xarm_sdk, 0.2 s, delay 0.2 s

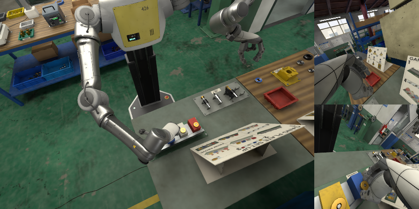R 619 -32 108, 0 0 -100, -55 83 0, 26, tips 15 28 134, 26 71 135, 7 71 135, -11 47 60. L 499 422 360, 35 15 -93, -25 -94 -24, 33, tips 15 -26 134, 26 -75 135, 7 -75 135, -11 -43 71. Base. Camera 904 -131 880, -54 11 -84, 33 94 -9
right.set_servo_cartesian([619.0, -32.0, 107.7, -179.9, 0.2, -146.3])
right.set_gripper_position(217)
right.move_thumb(14.9, 28.2, 134.1)
right.move_index(25.8, 71.1, 135.3)
right.move_middle(7.1, 70.6, 135.1)
right.move_ring(-10.7, 47.1, 60.1)
left.set_servo_cartesian([499.2, 421.9, 359.7, -165.3, -16.7, -19.1])
left.set_gripper_position(267)
left.move_thumb(14.6, -26.4, 133.9)
left.move_index(25.5, -75.3, 135.4)
left.move_middle(6.6, -74.9, 134.9)
left.move_ring(-11.0, -43.4, 71.0)
base.move(0.0, 0.0, 0.0)

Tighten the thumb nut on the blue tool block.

right.set_servo_cartesian([618.8, -30.5, 108.2, -179.5, 0.0, -108.0])
right.set_gripper_position(262)
right.move_thumb(14.8, 26.5, 134.0)
right.move_index(25.8, 74.9, 135.3)
right.move_middle(7.1, 74.5, 135.2)
right.move_ring(-10.7, 45.5, 65.8)
left.set_servo_cartesian([499.6, 422.3, 359.4, -165.2, -16.7, -19.1])
left.set_gripper_position(269)
left.move_thumb(14.5, -26.5, 133.8)
left.move_index(25.6, -75.8, 135.5)
left.move_ring(-11.0, -43.6, 70.7)
